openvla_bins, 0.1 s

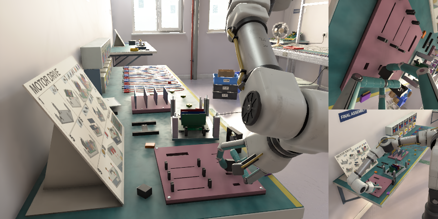R 159 137 608, -18 42 89, -3 -91 42, 31, tips 0 34 176, 15 5 199, -15 6 199. Base. Camera 361, -1 -95 -32

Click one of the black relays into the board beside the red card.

128 129 129 128 128 128 24 128 128 128 128 128 128 128 128 128 128 128 128
